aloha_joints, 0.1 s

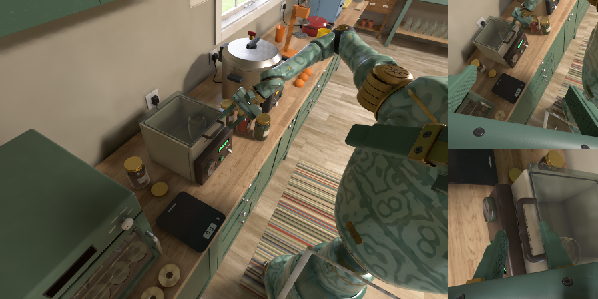R joints 92 108 -112 126 -136 35 -29, 381 -458 282, 72 4 -69, 59 -57 58, 39. L joints 99 33 -40 97 -93 110 -76, 354 90 689, -4 -80 -60, -84 36 -41, 110. Torso joints 550. Camera 569 193 866, -18 -65 -74, -97 23 3
[1.736, 0.579, -0.697, 1.701, -1.617, 1.923, -1.328, 1.00, 1.604, 1.884, -1.953, 2.197, -2.368, 0.612, -0.509, 0.36, 0.550]

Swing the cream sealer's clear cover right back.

[1.736, 0.579, -0.698, 1.700, -1.617, 1.923, -1.329, 1.00, 1.598, 1.828, -2.022, 2.114, -2.410, 0.521, -0.435, 0.29, 0.550]
